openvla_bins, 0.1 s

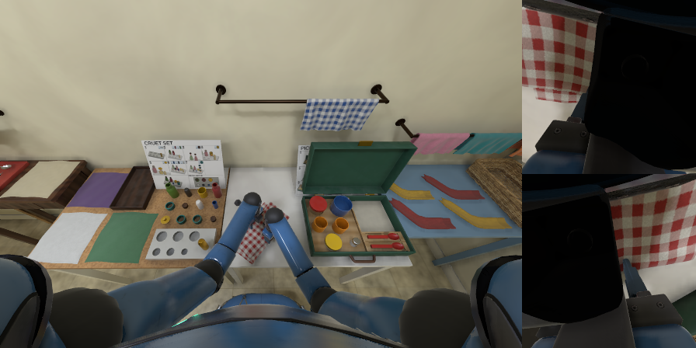R 52 309 868, 0 62 79, 64 -60 48, 50. L -36 253 914, 0 62 78, -64 60 -48, 50. Base. Head 0 50. Camera 887, 0 -62 -78

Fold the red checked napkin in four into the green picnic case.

128 128 128 128 128 128 135 128 128 128 128 128 128 135 128 128 128 128 128
